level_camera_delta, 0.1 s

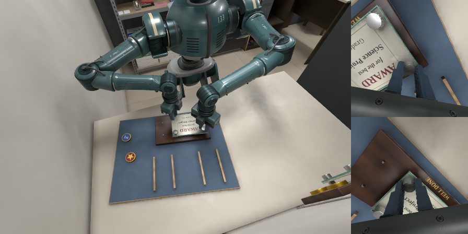R -59 618 458, 0 100 0, 47 0 88, 20. L 78 617 380, 0 100 0, 76 0 -65, 20. Base. Camera 685, -7 81 59, 100 8 0

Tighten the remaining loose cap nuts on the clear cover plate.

R500500500500554500480 L500501500500519500480 B500500500
